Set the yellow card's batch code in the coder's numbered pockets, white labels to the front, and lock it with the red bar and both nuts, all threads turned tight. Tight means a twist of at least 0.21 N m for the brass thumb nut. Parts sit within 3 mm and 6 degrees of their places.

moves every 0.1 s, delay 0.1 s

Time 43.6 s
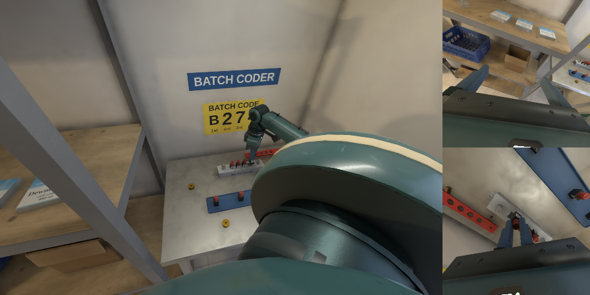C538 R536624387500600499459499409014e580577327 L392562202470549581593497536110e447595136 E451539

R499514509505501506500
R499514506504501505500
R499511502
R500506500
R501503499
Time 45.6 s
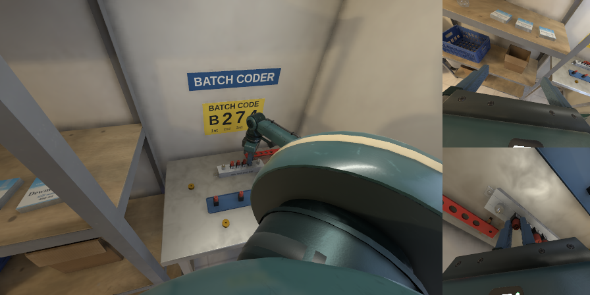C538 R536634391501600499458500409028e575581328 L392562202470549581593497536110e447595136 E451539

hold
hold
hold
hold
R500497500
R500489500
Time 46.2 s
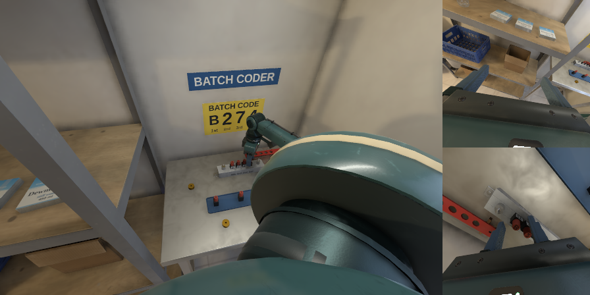C538 R536634391501600499458500409048e575581328 L392562202470549581593497536110e447595136 E451539

R502482503499498498500
R509477509498493496500
R518479519498486492500
R528489530497478488500
R535498539497472484500
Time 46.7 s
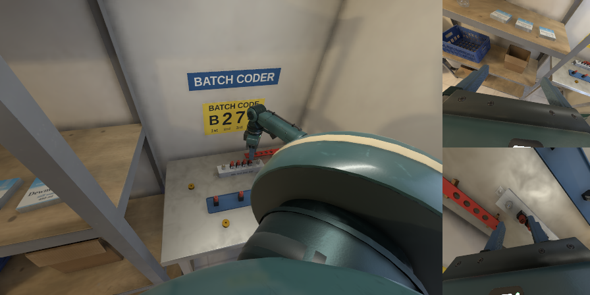C538 R541625396510600498471501404048e573573334 L392562202470549581593497536110e447595136 E451539

R539502544498470483500
R537505541500472483500
R529513533501477486500
R519520523502483491500
R509522512
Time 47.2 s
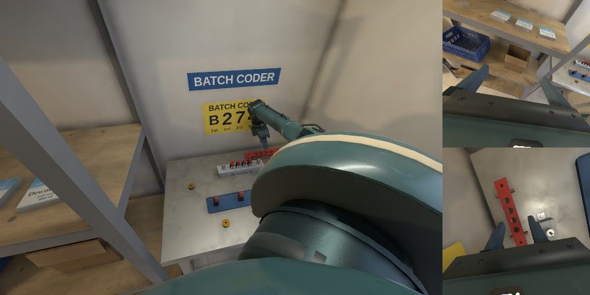C538 R558628415536593506517499402048e562570342 L392562202470549581593497536110e447595136 E451539

R502519504501497498500
R499510501
hold
hold
R500507500
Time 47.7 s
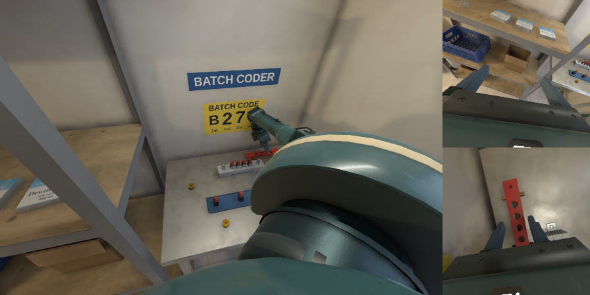C538 R560634417538592509522500403048e560572342 L392562202470549581593497536110e447595136 E451539

R500515500
R500520499
R500521500
R500519500
R499515500
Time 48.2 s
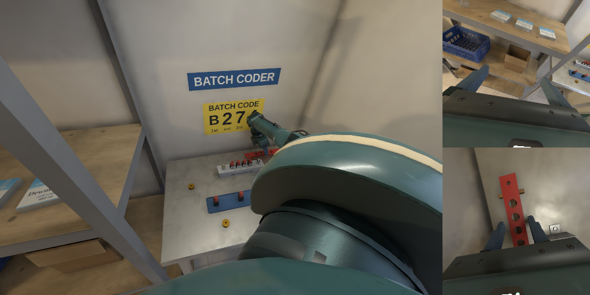C538 R560642417538592509522500403048e557574341 L392562202470549581593497536110e447595136 E451539

R499507500
hold
hold
R501500500
hold
hold
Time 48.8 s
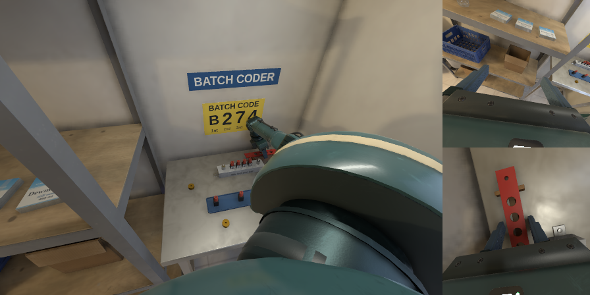C538 R560645417538592509522500403048e554576342 L392562202470549581593497536110e447595136 E451539

hold
R501500500
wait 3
R500500500500501501460
R500500500500501501460
R500500500500500500460
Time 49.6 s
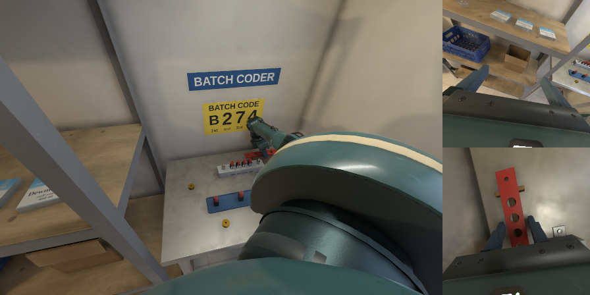C538 R560646417537592508522500402044e554576342 L392562202470549581593497536110e447595136 E451539

R500500500500500499464
hold
R500501500500500500500
R500497500
R500489500
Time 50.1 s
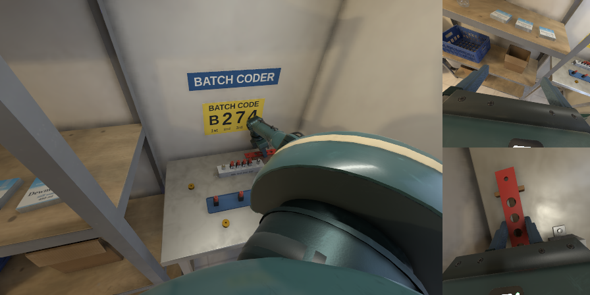C538 R560645417537592508522500402036e554576342 L392562202470549581593497536110e447595136 E451539

R500478500
R500466500
R497462495
R490463486e526485496
R482474474e529487492
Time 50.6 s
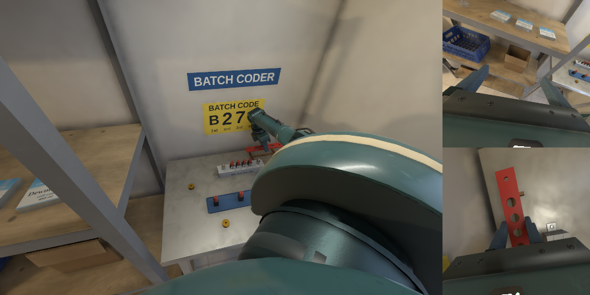C538 R559631416537592509522500402035e564570340 L392562202470549581593497536110e447595136 E451539

R475487464
R470498458
R468501457
R469502457
R469501457
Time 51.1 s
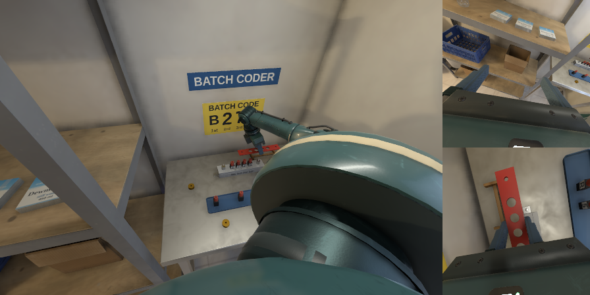C539 R549623396538592509521501402035e578566335 L393559204471549582594497535110e447592137 E451539

R469502457
R471501460
R476501467e497507498
R483501477
R490501487
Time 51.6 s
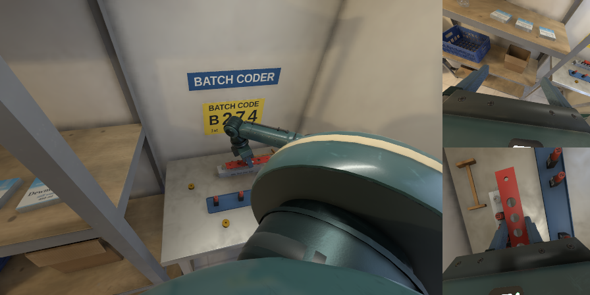C538 R531626377537592509522501402035e574572334 L392562202470549581593497536110e447595136 E451539

hold
R498500499
hold
hold
hold
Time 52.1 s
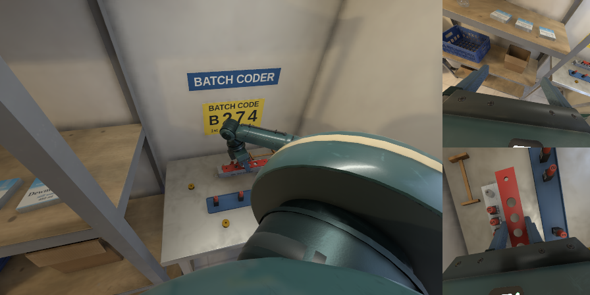C538 R529627375537592508522500402035e574573334 L392562202470549581593497536110e447595136 E451539

R499501507
R497502515
R494502524
R493503529
R494506525
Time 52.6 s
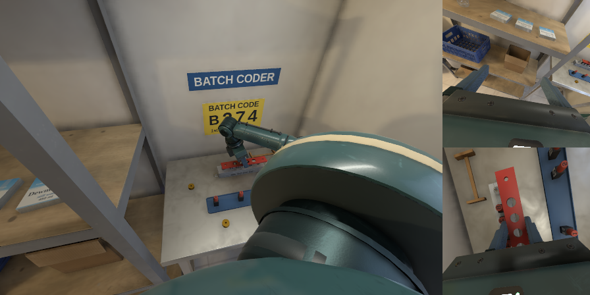C538 R527628384537592508521500402035e567576336 L392562202470549581593497536110e447595136 E451539

R496508517500500501500
R498509508
R500509502
R500509500
R500510500
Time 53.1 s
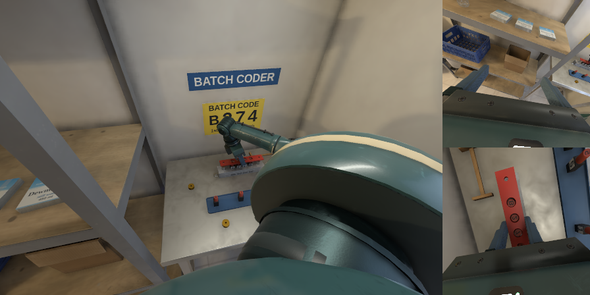C538 R526632388537593508521500402035e564578337 L392562202470549581593497536110e447595136 E451539

R500511500
R500510500
R500506500
hold
hold
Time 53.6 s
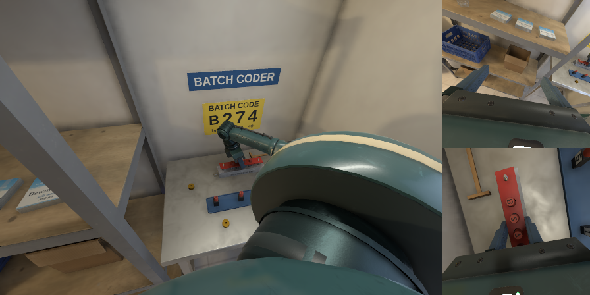C538 R526636389537593508521500402035e563579336 L392562202470549581593497536110e447595136 E451539

R500501500500500500510
R500501500500500500507
hold
hold
R500496500
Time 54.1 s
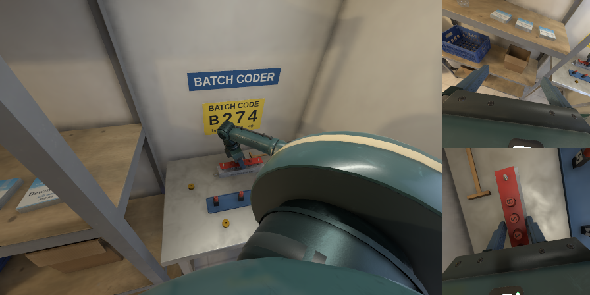C538 R526637388537593508521500402042e563580336 L392562202470549581593497536110e447595136 E451539

R500489500
R500479499500499500500
R499469497500497500500
R496471487499489502500
R491484473498476505500
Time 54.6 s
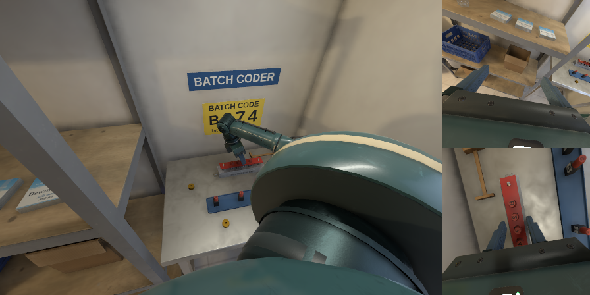C538 R525625386535593510528500404042e567575337 L392562202470549581593497536110e447595136 E451539

R487496460496466506500e534476492
R484501453495461507500
R483502450494459507500
R483502449493458506500
R483502449492458505500
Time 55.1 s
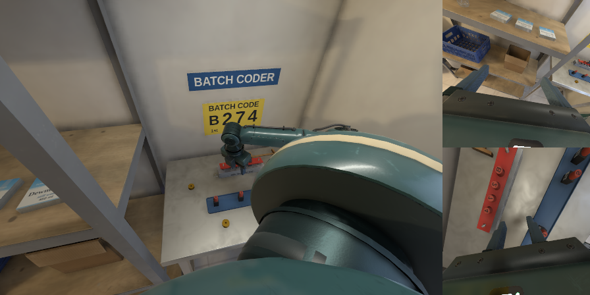C538 R517625363513597519583500444042e582561334 L392562202470549581593497536110e447595136 E451539

R483502448491459504500
R483502448491459502500
R484502448490459501500
R486502449491459500500
R487503451491461499500
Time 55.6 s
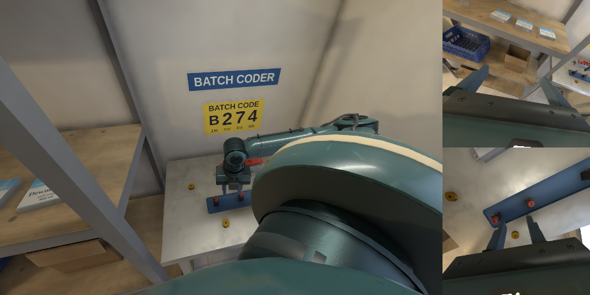C538 R509626336500600507599499515042e583557334 L392562202470549581593497536110e447595136 E451539

R489510460493469499500
R493522476496480499500
R497527488498490499500
R499524496
R500515500
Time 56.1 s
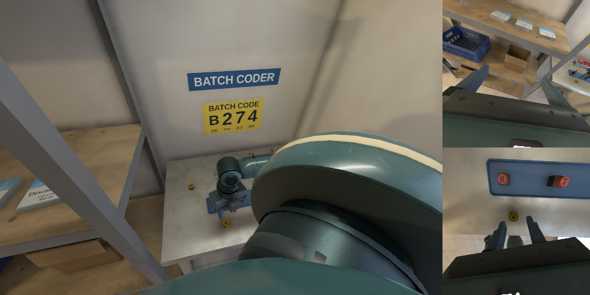C538 R506636323501600500588499547042e580571330 L392562202470549581593497536110e447595136 E451539

hold
R500501500
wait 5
R499500500
hold
hold
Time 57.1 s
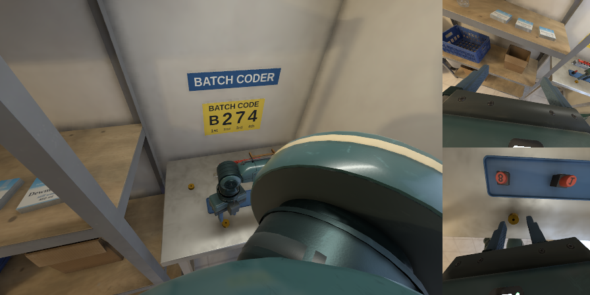C538 R506637323501600500588499547042e580572330 L392562202470549581593497536110e447595136 E451539

hold
R499505497
R498512494
R498517493
R499518495
R499517497
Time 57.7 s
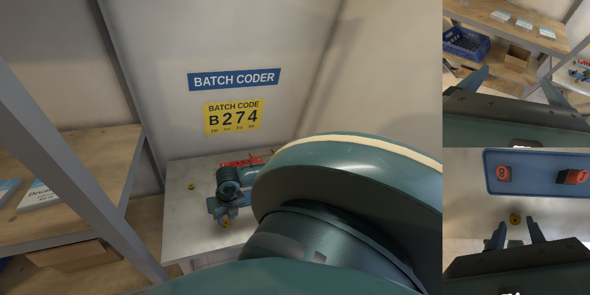C538 R505642321501600500588499547042e579577327 L392562202470549581593497536110e447595136 E451539

R500514500
hold
R500502500
hold
hold
R500500500500500500492
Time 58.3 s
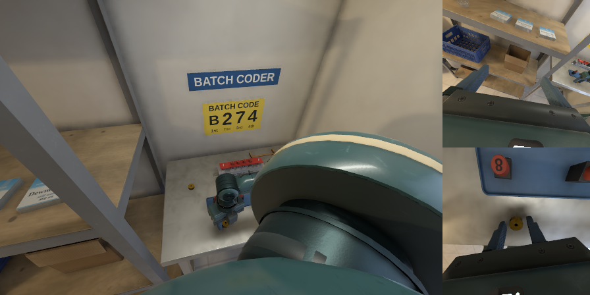C538 R505647321501600500588499547042e578579326 L392562202470549581593497536110e447595136 E451539

hold
R500500500500500500492
R500500500500500500492
R500500500500500500492
R500500500500500500492
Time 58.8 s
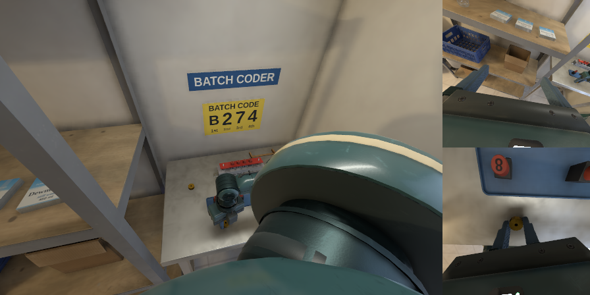C538 R505647321501600500588499547027e578579326 L392562202470549581593497536110e447595136 E451539

hold
hold
R500499500
R500492500500500500492
R500482500
R500470501
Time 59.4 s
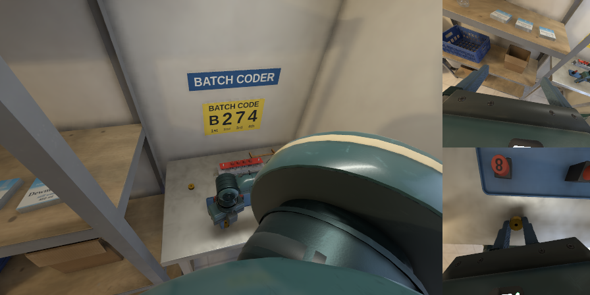C538 R505646321501600500588499547025e579578326 L392562202470549581593497536110e447595136 E451539

R500460501500498500500
R501457507500489500500
R501461514500478500500
R500476523500464500500
R499491530500454500500
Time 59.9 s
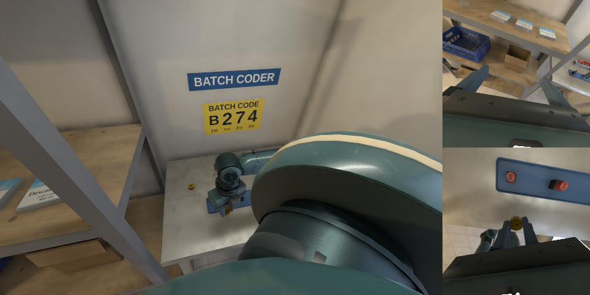C538 R505625325500600500576500565025e579564334 L392562202470549581593497536110e447595136 E451539

R500500534500449500500
R500501534500447500500
R500501534501447500500
R500501534501447500500
R499501534500447501500
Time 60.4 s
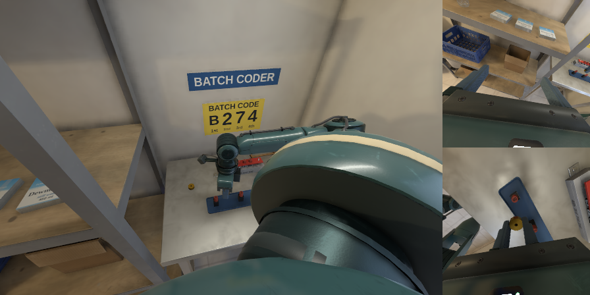C538 R505625342501600500494500600025e579558337 L392562202470549581593497536110e447595136 E451539

R499501534500446501500
R500501533500446500500
R500501533501447500500
R500500533501447500500
R500500534501446500500
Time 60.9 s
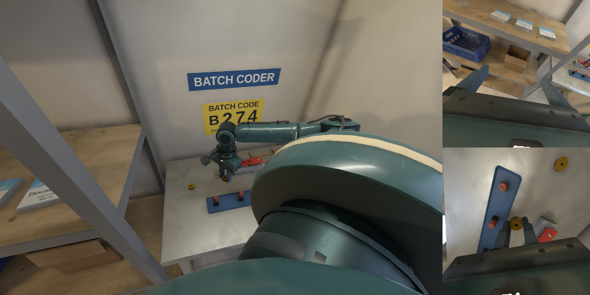C538 R505626360500600500415500553025e575560338 L392562202470549581593497536110e447595136 E451539

R500500534500446500500
R500501533500448500500
R499501530501453500500
R500500526501459500500
R500500518501470500500
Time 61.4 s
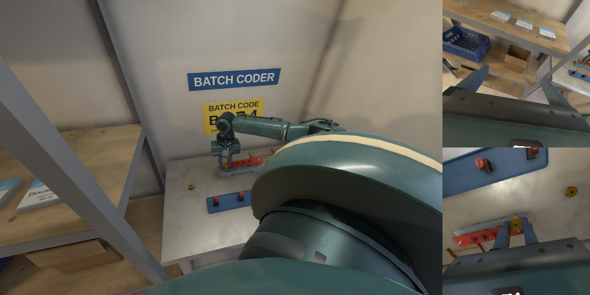C538 R505626377501600499406500466025e569564341 L392562202470549581593497536110e447595136 E451539

R500500512500480500500
R500500506500490500500
hold
hold
R498503503500498500500
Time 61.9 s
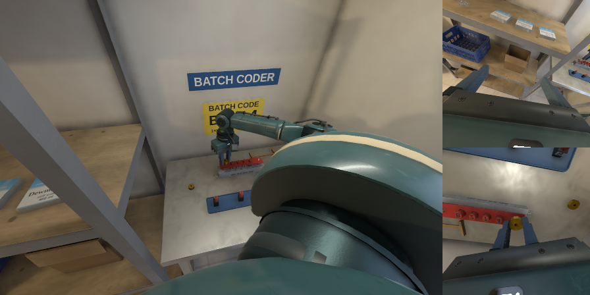C538 R505626381501600499417500444025e567565341 L392562202470549581593497536110e447595136 E451539

R496507506500496500500
R496510506500496500500
R497510504
R499507501501499500500
R500503500
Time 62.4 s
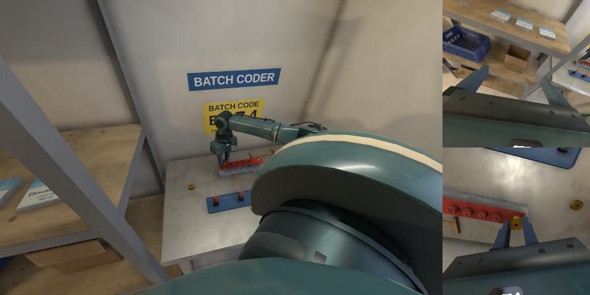C538 R503630383501600499420500440025e565568341 L392562202470549581593497536110e447595136 E451539

R501501500
R500501501
R500502501
R499501500
R499502499
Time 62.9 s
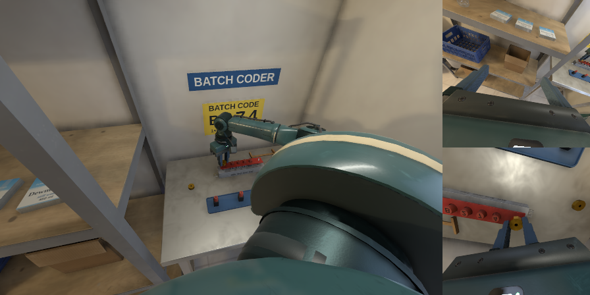C538 R503631384501600500420501440025e564568341 L392562202470549581593497536110e447595136 E451539

R500503499
R501504500
R500503500
R500502500499500500500
hold
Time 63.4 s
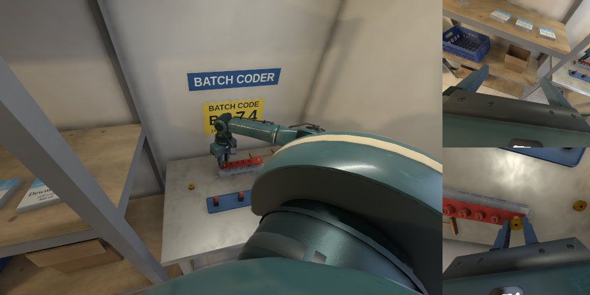C538 R503632384501600500420501440025e564568341 L392562202470549581593497536110e447595136 E451539

hold
R500502500500522500500
R500503500500544500500
R500503500500554500500
R500502499500555500500
